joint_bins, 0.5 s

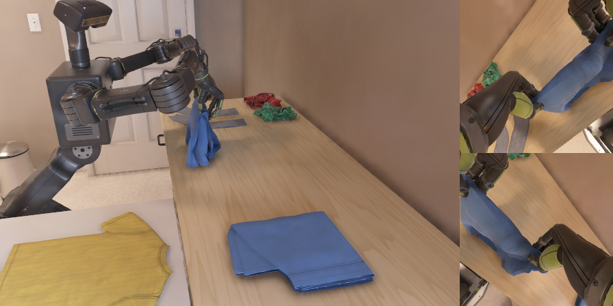R joints 105 35 -86 109 87 -88 62, 436 -82 966, -27 -6 -96, 94 22 -27, 1, tips 18 33 124, 22 51 126, 2 48 126, -13 47 121, -28 49 109. L joints 99 37 -79 110 84 -94 63, 435 101 965, -28 5 -96, -94 17 29, 3, tips 14 -32 124, 22 -49 125, 4 -50 127, -13 -48 122, -28 -49 109. Torso joints 310. Base. Camera 280 -1423 1423, 16 90 -41, 98 -18 -2

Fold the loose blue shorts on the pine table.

116 116 115 91 123 141 103 0 128 128 128 128 128 128 128 128 128 128 128 128 128 128 128 116 118 116 92 119 142 103 0 128 128 128 128 128 128 128 128 128 128 128 128 128 128 128 127 128 128 128
